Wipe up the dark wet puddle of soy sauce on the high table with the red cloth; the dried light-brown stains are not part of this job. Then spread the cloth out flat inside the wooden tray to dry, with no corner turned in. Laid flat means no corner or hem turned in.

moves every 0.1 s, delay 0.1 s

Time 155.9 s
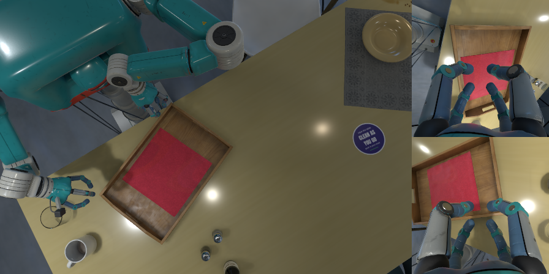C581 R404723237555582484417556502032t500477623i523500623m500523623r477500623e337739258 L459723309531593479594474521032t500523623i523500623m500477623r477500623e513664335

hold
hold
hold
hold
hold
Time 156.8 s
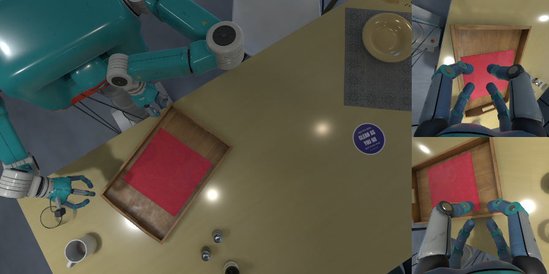C581 R404723237555582484417556502032t500477623i523500623m500523623r477500623e337739258 L459723309531593479594474521032t500523623i523500623m500477623r477500623e513664335

done
